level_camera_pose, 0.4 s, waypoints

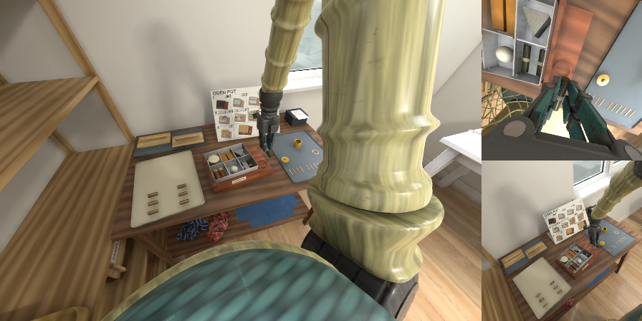R 116 483 566, 3 100 -7, 92 0 39, 16. Head -33 46. Camera 651, 0 72 70, 100 0 0
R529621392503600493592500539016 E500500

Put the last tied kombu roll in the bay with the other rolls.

R508625389502600496592500540014 E501500
